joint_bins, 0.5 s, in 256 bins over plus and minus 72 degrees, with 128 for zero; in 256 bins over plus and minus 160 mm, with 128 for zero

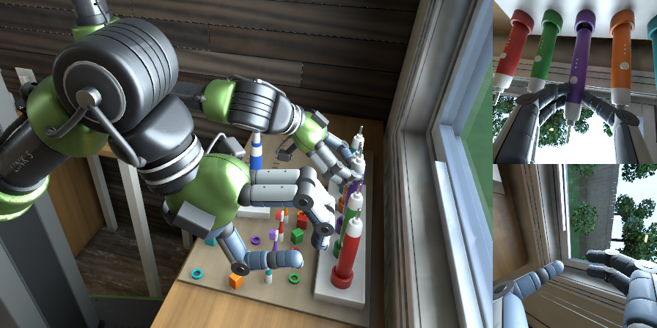R joints 10 -11 141 -1 -105 -3, 501 -299 341, 89 -15 -42, 43 -3 90, 29, tips 0 -24 129, 12 23 131, -12 23 131. L joints -28 1 96 -52 -61 -47, 621 33 183, 76 -32 -56, 35 94 -7, 14, tips 0 17 144, 12 -13 145, -12 -17 147. Torso joints 763. Base. Camera 446 -545 623, -4 80 -60, 100 5 1

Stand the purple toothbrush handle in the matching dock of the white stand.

128 128 128 128 128 128 60 128 128 128 128 128 128 128 128 128 128 128 121 126 132 134 1 128 128 128 128 128 128 128 128 128 128 128 128 128
